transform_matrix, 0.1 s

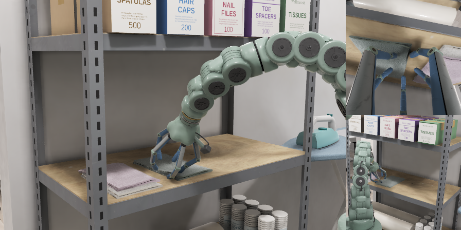R 573 273 980, 57 -5 -82, 59 72 36, 64, tips 0 -37 191, 36 -12 191, 23 32 191, -23 31 191, -36 -12 192. Camera -379 970 1329, 79 -59 -16, -60 -80 0
matrix: -0.577 0.587 0.569 0.573 0.689 0.724 -0.048 0.273 -0.440 0.364 -0.821 0.980; gripper: 0.064; thumb: 0.000 -0.037 0.191; index: 0.036 -0.012 0.191; middle: 0.023 0.032 0.191; ring: -0.023 0.031 0.191; little: -0.036 -0.012 0.192

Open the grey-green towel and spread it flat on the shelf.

matrix: -0.570 0.593 0.569 0.572 0.694 0.718 -0.054 0.266 -0.441 0.364 -0.820 0.985; gripper: 0.066; thumb: 0.000 -0.040 0.192; index: 0.037 -0.012 0.191; middle: 0.022 0.031 0.191; little: -0.037 -0.012 0.192
